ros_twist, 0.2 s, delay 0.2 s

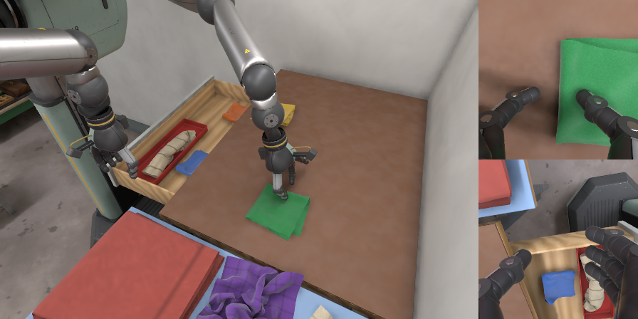R 324 -196 901, -1 0 -100, -100 7 1, 60, tips 0 -39 145, 23 38 147, 0 38 147, -23 38 146. L 718 1 824, 31 0 -95, 3 -100 0, 40, tips 0 29 145, 23 -102 129, 0 -28 146, -23 -103 129. Base. Camera 844 -506 1429, -34 63 -70, 89 46 -2

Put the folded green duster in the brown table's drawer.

right_twist: {linear: {x: 0.000, y: 0.000, z: 0.000}, angular: {x: 0.00, y: 0.00, z: 0.00}}
right_gripper: {position: 0.060}
right_thumb: {thumb_x: 0.000, thumb_y: 0.000, thumb_z: 0.000}
right_index: {index_x: 0.000, index_y: 0.000, index_z: 0.000}
right_middle: {middle_x: 0.000, middle_y: 0.000, middle_z: 0.000}
right_ring: {ring_x: 0.000, ring_y: 0.000, ring_z: 0.000}
left_twist: {linear: {x: 0.003, y: -0.002, z: -0.008}, angular: {x: 0.00, y: 0.00, z: 0.00}}
left_gripper: {position: 0.040}
left_thumb: {thumb_x: 0.000, thumb_y: 0.000, thumb_z: 0.000}
left_index: {index_x: 0.000, index_y: 0.000, index_z: 0.000}
left_middle: {middle_x: 0.000, middle_y: 0.000, middle_z: 0.000}
left_ring: {ring_x: 0.000, ring_y: 0.000, ring_z: 0.000}
cmd_vel: {linear: {x: 0.000, y: 0.000}, angular: {z: 0.00}}
